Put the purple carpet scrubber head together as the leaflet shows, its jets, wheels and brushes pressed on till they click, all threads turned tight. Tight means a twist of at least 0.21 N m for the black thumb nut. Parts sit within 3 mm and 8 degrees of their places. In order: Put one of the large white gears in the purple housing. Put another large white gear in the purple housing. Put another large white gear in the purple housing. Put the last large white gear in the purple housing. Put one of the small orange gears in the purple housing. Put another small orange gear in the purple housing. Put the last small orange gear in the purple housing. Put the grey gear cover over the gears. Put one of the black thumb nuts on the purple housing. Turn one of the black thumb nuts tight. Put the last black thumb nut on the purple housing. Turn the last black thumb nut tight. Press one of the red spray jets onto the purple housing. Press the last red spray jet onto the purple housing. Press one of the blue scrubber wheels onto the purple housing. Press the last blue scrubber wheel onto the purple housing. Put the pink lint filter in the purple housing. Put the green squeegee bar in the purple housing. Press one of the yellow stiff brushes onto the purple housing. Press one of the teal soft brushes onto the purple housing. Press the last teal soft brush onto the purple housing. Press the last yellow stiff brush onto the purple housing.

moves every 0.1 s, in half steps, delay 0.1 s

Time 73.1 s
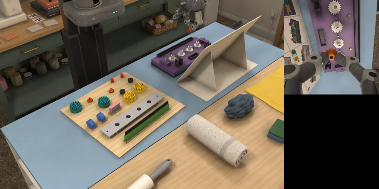C540 R555687605498600505451495587009t500483675i530606672m500515678r470594676e498591675

R539546577e505528539
R527574551502496499500e518542529
R512592523
R503590505502496499500
R500576500
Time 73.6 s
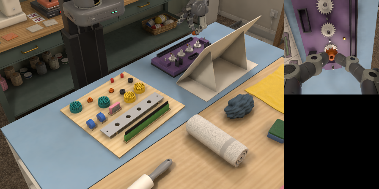C540 R562705620497600505448494585009t500483675i530606672m500515678r470594676e500600683

R499558498
R499542498
R499520498
hold
R498500501
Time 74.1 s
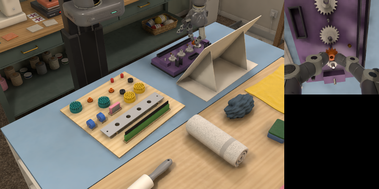C540 R562717620497600506447494585009t500483675i530606672m500515678r470594676e504607683

hold
R500500500
hold
R500502500499500498500
R497508499499498498500
R497514499
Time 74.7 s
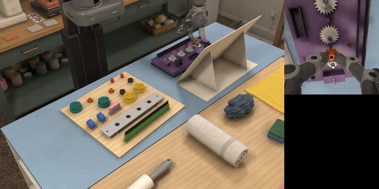C540 R562717620498600505447494585009t500483675i530606672m500515678r470594676e504607683

R500516500
R500516500
R500516500
R499516498
R499518498
